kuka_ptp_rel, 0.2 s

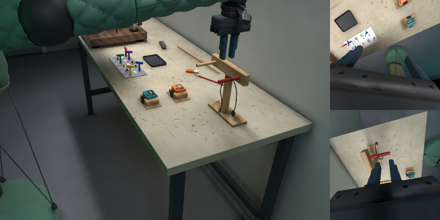R joints 102 0 -96 49 -77 92 -81, 970 149 286, 0 0 -100, -78 -63 -1, 22. L joints 130 73 -111 123 108 -98 49, 585 405 337, 0 0 -100, 0 -100 0, 110. Torso joints 604. Camera 995 -761 643, -20 82 -53, 97 24 2

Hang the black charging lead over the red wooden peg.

R: PTP_REL {A1 0.55, A2 0.97, A3 0.26, A4 1.78, A5 0.20, A6 0.34, A7 0.86}
L: PTP_REL {A1 -0.04, A2 0.04, A3 -0.02, A4 -0.06, A5 -0.03, A6 0.03, A7 -0.11}
